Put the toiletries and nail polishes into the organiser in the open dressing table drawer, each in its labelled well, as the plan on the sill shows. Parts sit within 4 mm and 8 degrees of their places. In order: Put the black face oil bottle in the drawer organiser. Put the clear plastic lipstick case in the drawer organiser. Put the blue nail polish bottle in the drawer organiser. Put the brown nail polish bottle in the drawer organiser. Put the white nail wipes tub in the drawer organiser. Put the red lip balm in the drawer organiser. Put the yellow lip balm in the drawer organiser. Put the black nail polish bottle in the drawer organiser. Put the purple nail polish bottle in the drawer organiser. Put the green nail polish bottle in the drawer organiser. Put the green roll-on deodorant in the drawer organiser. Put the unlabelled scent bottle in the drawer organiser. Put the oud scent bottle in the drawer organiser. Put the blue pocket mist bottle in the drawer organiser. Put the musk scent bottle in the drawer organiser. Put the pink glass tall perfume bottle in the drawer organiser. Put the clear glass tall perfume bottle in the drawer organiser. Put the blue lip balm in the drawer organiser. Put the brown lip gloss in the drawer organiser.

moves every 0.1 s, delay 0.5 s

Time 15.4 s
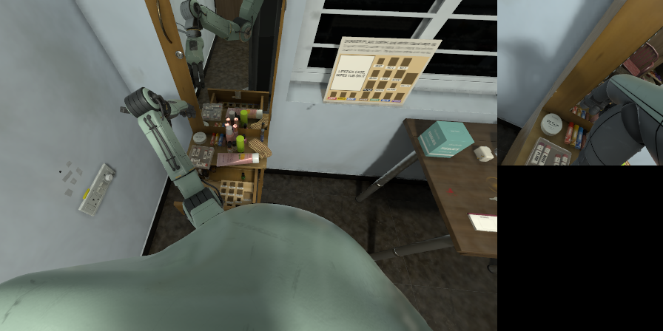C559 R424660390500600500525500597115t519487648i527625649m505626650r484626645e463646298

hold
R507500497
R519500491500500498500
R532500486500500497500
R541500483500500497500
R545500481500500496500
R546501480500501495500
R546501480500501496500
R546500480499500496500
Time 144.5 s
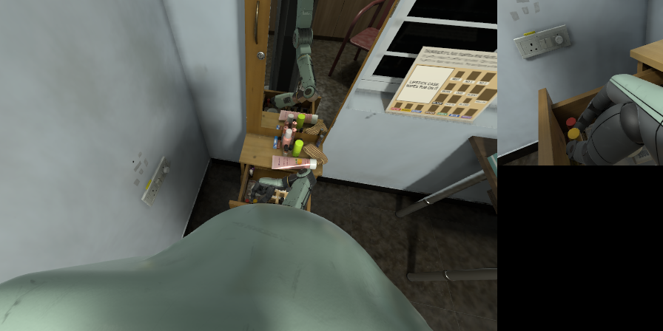C559 R505733337450568447429503571005t520539648i521573650m508554578r486551569e520659281

R500504500
R500502500
hold
hold
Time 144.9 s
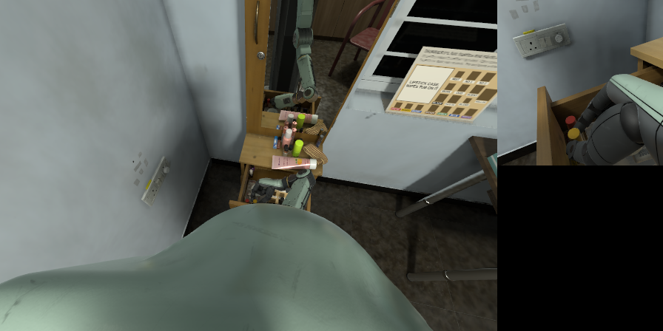C559 R505734337450568447429503571005t520539648i521573650m508554578r486551569e520659282

R500501500
R500503500t500505499i500495499
Rt500502500i500498500
Rt500499500i500501500
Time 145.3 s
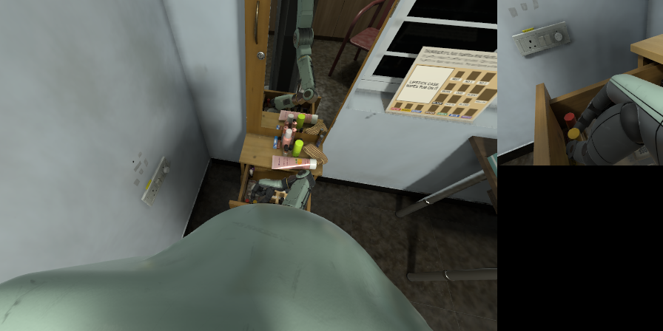C559 R505736337450568447429503571005t520539648i521573650m508554578r486551569e521658283

hold
Rt500499500
Rt500499500i500501500
Rt500497500i499503500
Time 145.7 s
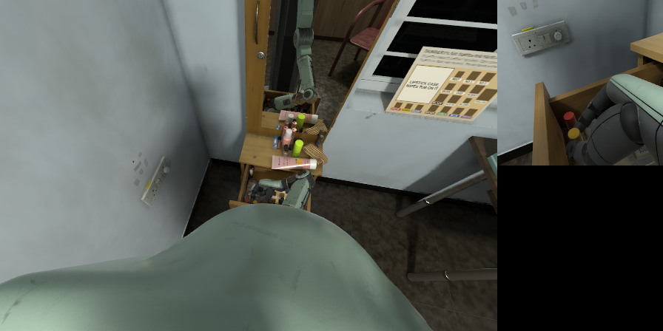C559 R505737337450568447429503571005t520539648i521573650m508554578r486551569e521658284

Rt500495500i499506500m500500502r500499503
Rr500499506
Rt500498500m500497506r500499507
Rm500499505r500499506
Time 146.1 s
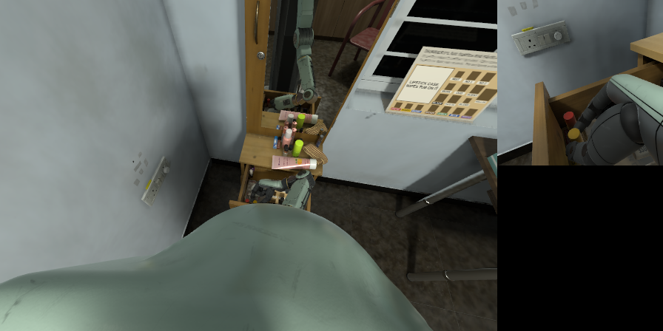C559 R505737337450568447429503571007t520538649i521574650m508554578r486551569e521658284

Rm500500503r500499504
Rm500500503r500499503
Rm500500503
hold
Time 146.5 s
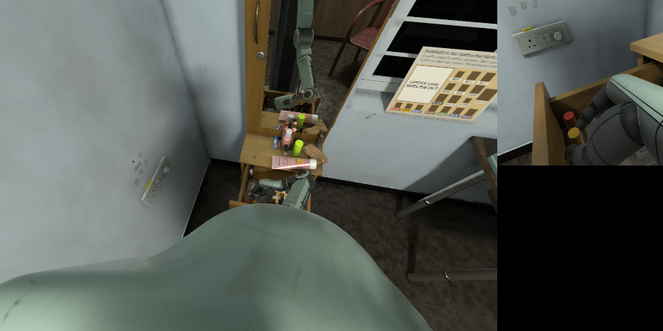C559 R505737337450568447429503571015t520533649i520580650m508554580r486550574e521658284

Rm500500503
Rm500500503
R501499501
R505498505499502499500
R510496510498506498500
R513495515495514497500
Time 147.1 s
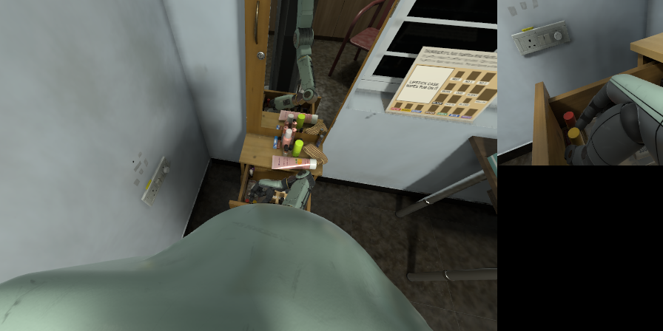C559 R505737337450568447429503571014t520533649i520580651m508552588r486548580e521658284

R513495516493520497500t500502500i500496500
R509497514492524497500i500496499
R505498512492527498500t500506499i501492498m500500498r500500499
R502499509492527500500t500502500i500499500m500501500r501500500
R501499507493527501500t500503499i500496499m500500499
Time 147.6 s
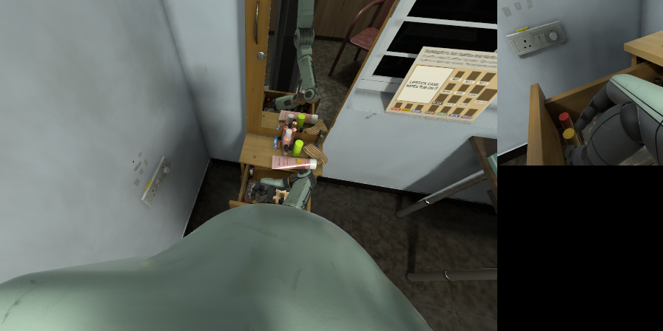C559 R507736339448568448432505573014t520533649i520580651m508552590r486548580e522657284

R500499507494528502500t500506498i501493498m500500497r500501497
R499499507494528503500t500499500i500502500m500500501r500500501
R499500509494527505500
R499501510495527506500i499506502
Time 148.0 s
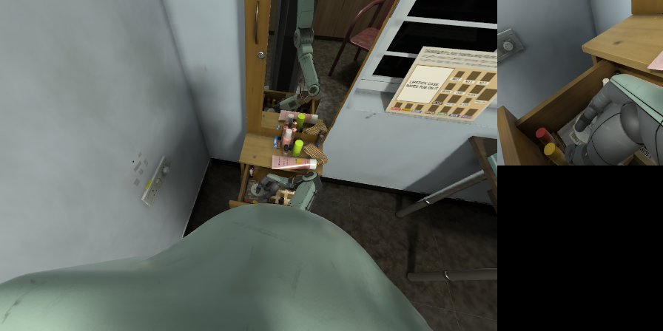C559 R511734346435565461462517591009t520535648i521576650m508552589r486548579e520661276

R499500511496527506500t500498501
R498499510496528506500
R497497507497528505500
R495496505498528505500
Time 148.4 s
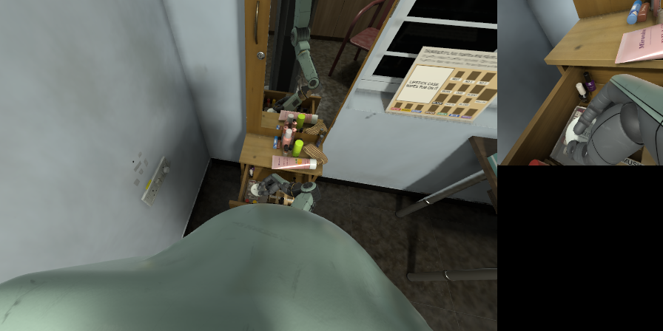C559 R511733351422560484501526596002t520540647i522571648m508552587r487549578e512666264

R495497511499526506500
R496500518500522508500
R499506522502510508500
R501512522504499507500
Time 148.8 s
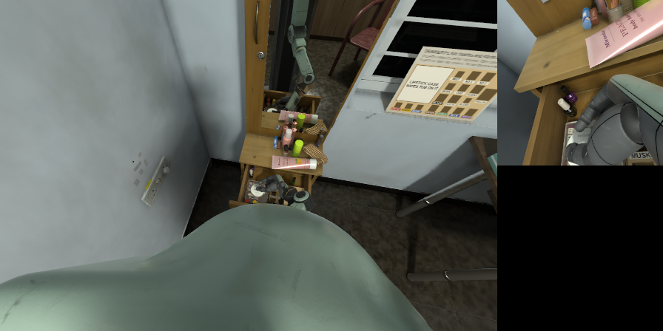C559 R510733357416552514536535587010t520536649i521577650m508552590r487548580e504668253

R503513522505494506500
R502512520505492505500
R502509516505492504500
R501508512504492502500
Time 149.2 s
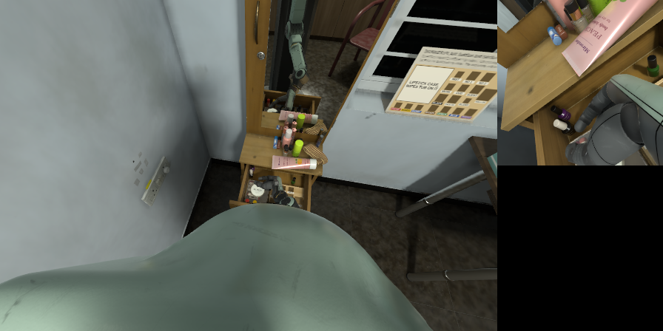C559 R509731364422545543561542567010t520536649i521577650m508552590r487548580e498668244

R501508512503492501500
R501508512503492501500
R499507509505492500500
R497506506506492498500
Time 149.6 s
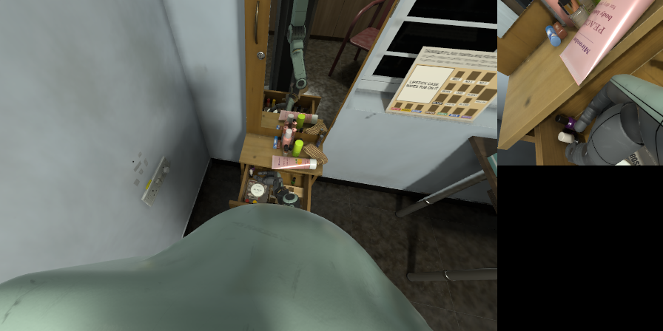C559 R509736373415534541553543574010t520536649i521577650m508552590r487548580e506667258

R496505504506493496500
R496503503504494496500
hold
hold
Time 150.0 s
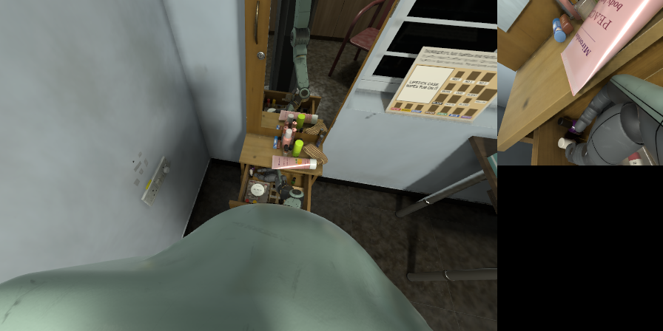C559 R509739378410528532542539582010t520536649i521577650m508552590r487548580e515663273

R500500499500500500500
hold
hold
hold
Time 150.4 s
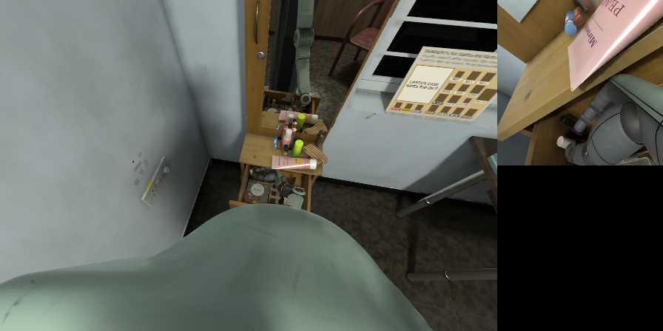C559 R508741380408529525534531589010t520536649i521577650m508552590r487548580e522656286

R495501501503499498500
R491502502505498496500
R489501502505499497500
R489499501504501499500
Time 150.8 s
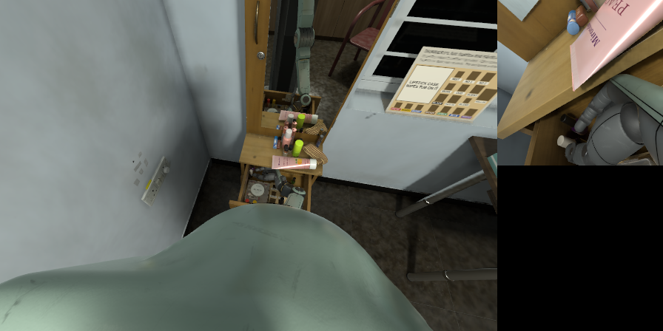C559 R508741380408530524533530589010t520536649i521577650m508552590r487548580e523656286

R490498501503501500500
R493498501502501500500
R496499501501501500500
hold
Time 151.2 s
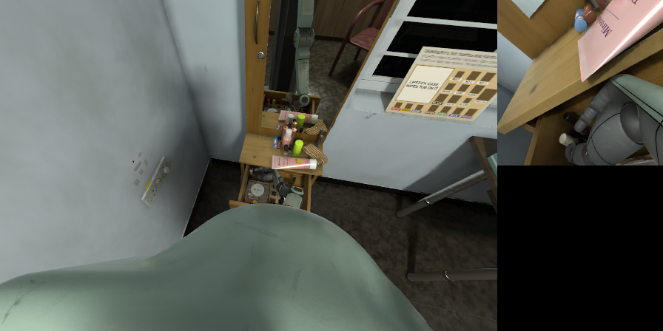C559 R506742380408532524533526591010t520536649i521577650m508552590r487548580e522656287

hold
R500500500t500502500i500497500
Rt500506500i500494500
hold
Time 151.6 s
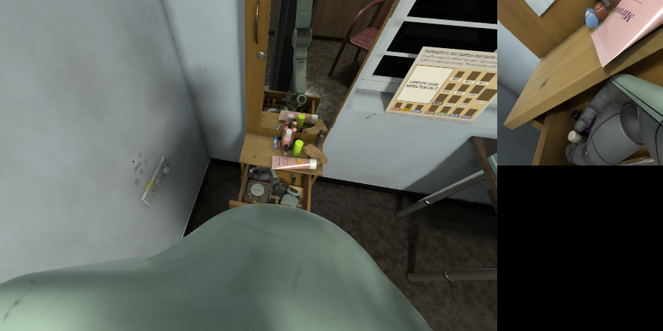C559 R501741381409531527534521592010t520536649i521577650m508552590r487548580e519658285

Rt500505500i501494500
Rt501502499i501496499r500500499
Rt501507498i502491497m500500497r500500497
Rt501512496i502488495m500499496r500500496
Rt501514496i502488496r500500496
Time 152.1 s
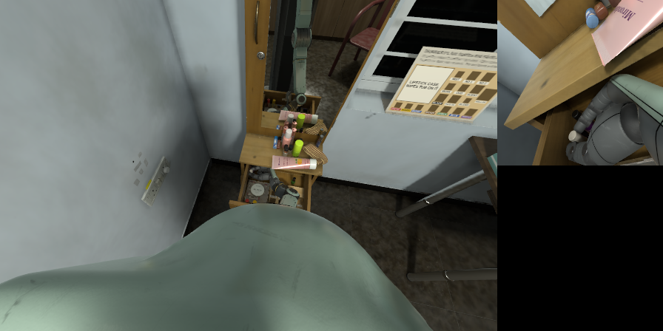C559 R501741381409531527534521592006t519538649i521574651m508552590r487548580e519658284

Ri501488496m500500496r500500496
Rm500500496r500500497
Rm500500496r500500497
Rm500500496r500500497
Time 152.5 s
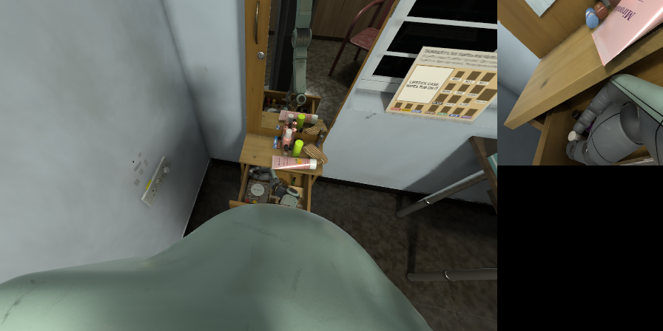C559 R501741381409531527535521592003t520539649i522571650m508553588r487548578e519658284

hold
R501500500m500500496r500501497
R504498499497501503500
R507497499493503506500
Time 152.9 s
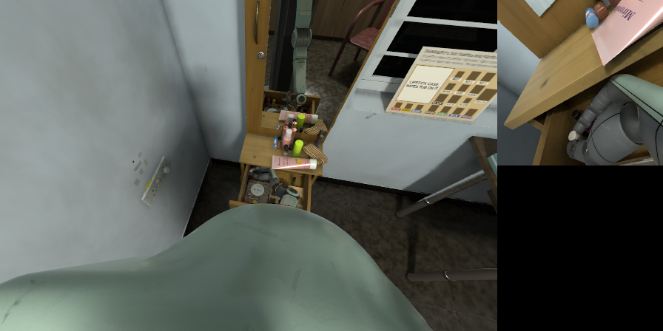C559 R501741381409531527535521592002t519540649i521571650m508552583r487548574e518658284

R508497499491507506500m500501498r499501498
R507496498490510505500
R506495498490512505500
R504494498491514504500m500501499r500502499
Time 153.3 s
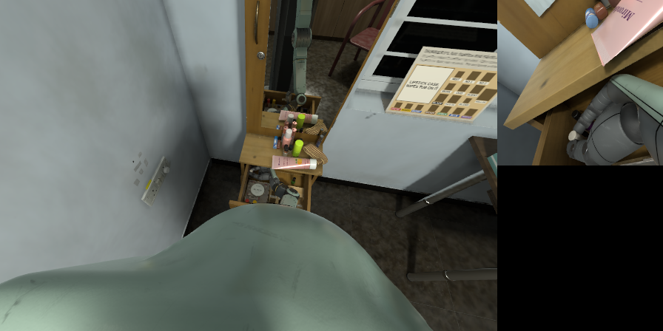C559 R502741381409531527535522591002t520540649i521571650m508552579r487549570e519658284

R502493497493516503500
R501493496494517502500
R499493496494516501500
R499492495495514501500
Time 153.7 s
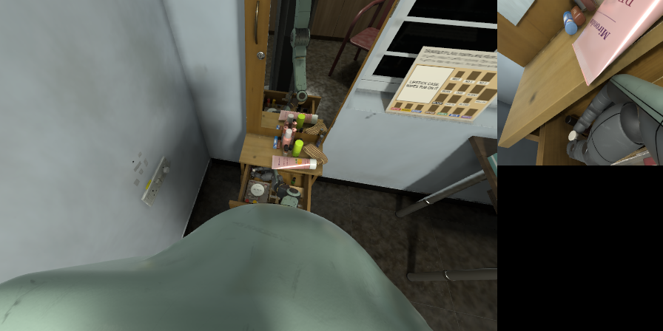C559 R505739380410527534542537583002t519541649i521571650m508553576r486550568e515662276

R499493495496513500500
R498494495496512500500
R497493495496511501500
R496490494495509500500
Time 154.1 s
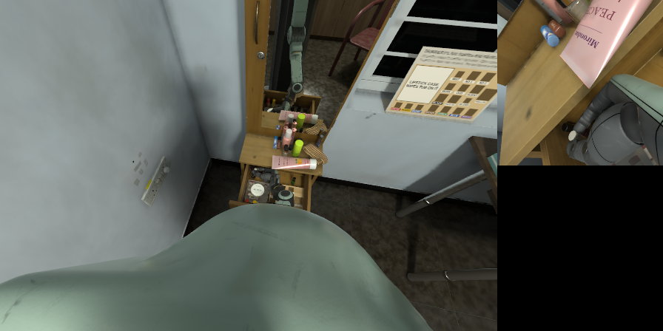C559 R507737380419529551558548566003t519541649i521571650m508554576r486552567e506666262

R496488493494507499500
R496487492493506499500
R497487492493507499500
R497487492493507499500
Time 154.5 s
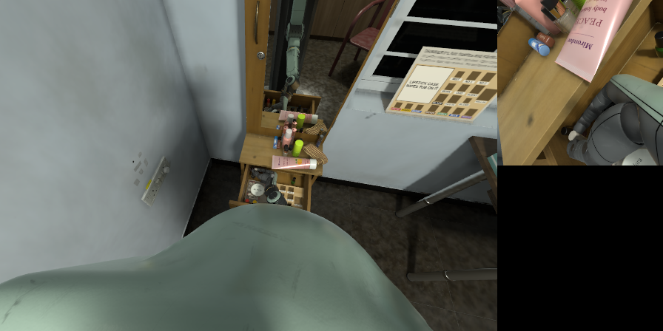C559 R506734378430533563569552550003t519541649i521571650m508554576r486552567e501668250

R495479494493502496500
R492463498495493492500
R490454505500485491500
R487455514508479492500
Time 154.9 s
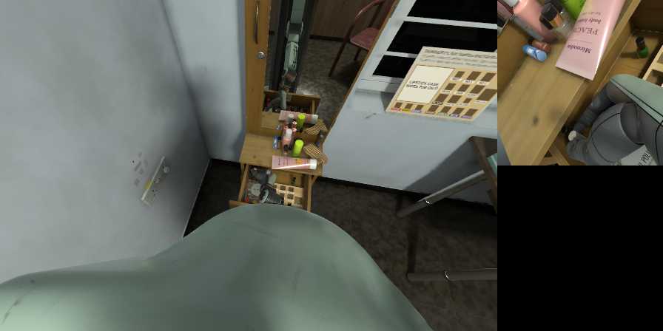C559 R505729375438540567575555537003t519541649i521571650m508554576r486552567e498668243

R486464520514478494500
R489479521516481497500
R491489521516484500500
R494496521515486501500
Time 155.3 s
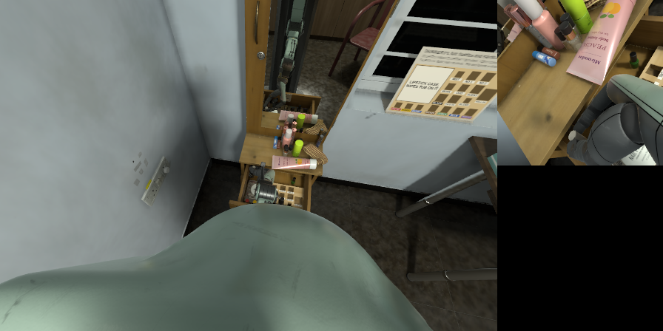C559 R503717373441551562579551534003t519541649i521571650m508554576r486552567e498668239

R495503520514488502500
R497507518512490503500
R498507514509493502500
R500505509506496501500
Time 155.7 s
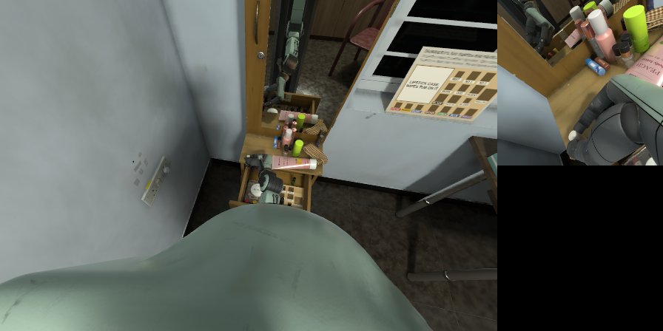C559 R497704381428545552568535564003t519541649i521571650m508554576r486552567e499668244

R500504504
R501503501
R500502499
R500501500
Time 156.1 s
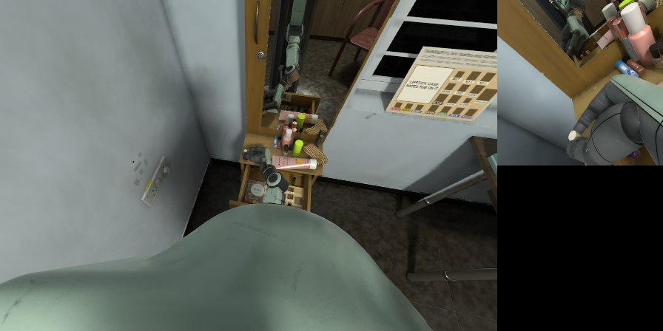C559 R494705388418534546555523581003t519541649i521571650m508554576r486552567e501668253

R500501500
hold
hold
Rt501508498i501493498
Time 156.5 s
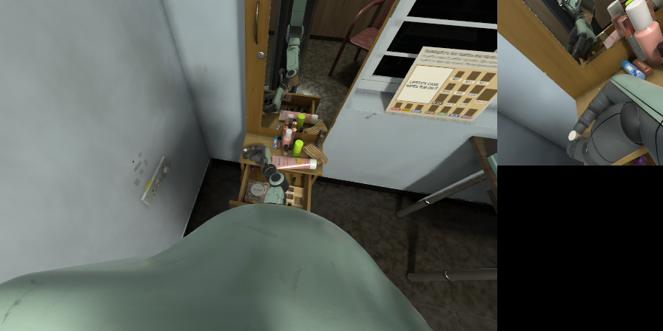C559 R494706390417532545552520583003t519541649i521571650m508554576r486552567e503667257

Rt500501500i500499500
Rt500499500i500501500
hold
Rt500499500i500501500
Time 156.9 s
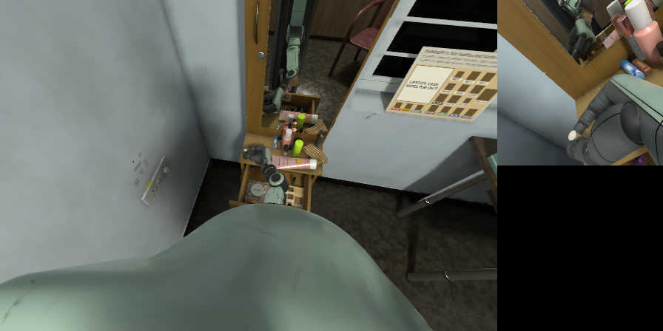C559 R494706390417532545553520583003t520541649i521571650m508554576r486552567e503667257

Ri500501500
Rt500496500i499504500
Rt500492499i499508499m500500502r500498505
Rt500492500i499508500m500498508r500499506
Rt500495500m500499506r500499506
Rm499499509r500499506
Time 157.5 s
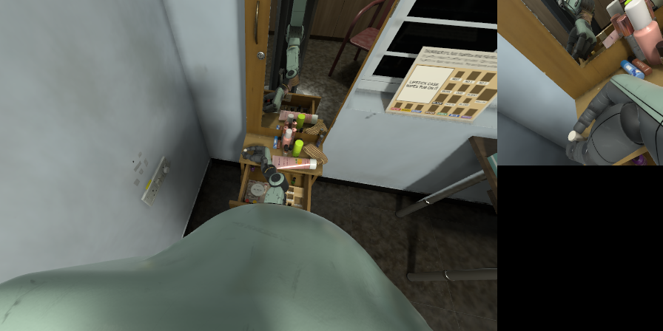C559 R494706390417532545553520583006t520538649i521573650m508554576r486552567e503667257

Rr500499506
Rm500500506r500498505
hold
hold
